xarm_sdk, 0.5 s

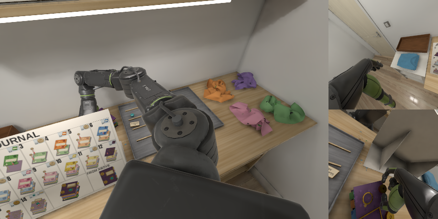R 475 -441 70, 2 -6 -100, -38 92 -7, 14, tips 9 27 106, 26 68 109, 6 45 69, -10 42 62, -22 40 56. L 498 221 524, 0 0 -100, -100 0 0, 96, tips 15 12 123, 21 -106 124, 4 -106 125, -13 -107 122, -28 -104 102. Base. Head -75 45. Camera 45 -80 623, 18 -69 -70, -97 -26 0
right.set_servo_cartesian([474.8, -440.6, 69.6, -176.2, -0.4, -157.7])
right.set_gripper_position(126)
right.move_thumb(8.7, 27.3, 106.3)
right.move_index(26.2, 67.9, 108.8)
right.move_middle(6.3, 45.0, 69.4)
right.move_ring(-10.1, 42.2, 61.5)
right.move_little(-21.7, 40.4, 55.9)
left.set_servo_cartesian([497.6, 221.1, 523.9, 179.9, 0.0, -90.0])
left.set_gripper_position(850)
left.move_thumb(15.0, 12.0, 123.1)
left.move_index(21.1, -105.6, 124.2)
left.move_middle(4.0, -106.2, 125.3)
left.move_ring(-12.5, -106.9, 121.5)
left.move_little(-28.1, -104.4, 102.2)
base.move(0.0, 0.0, 0.0)
head.move(-75.0, 44.7)

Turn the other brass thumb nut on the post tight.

right.set_servo_cartesian([474.9, -440.5, 69.8, -176.2, -0.4, -157.7])
right.set_gripper_position(0)
right.move_thumb(10.3, 38.7, 104.8)
right.move_index(25.7, 54.8, 105.5)
right.move_middle(6.3, 45.0, 68.7)
right.move_ring(-10.2, 42.1, 61.2)
right.move_little(-21.1, 40.4, 55.5)
left.set_servo_cartesian([497.8, 221.3, 523.7, 179.8, 0.0, -90.0])
base.move(-0.1, 0.1, 0.0)
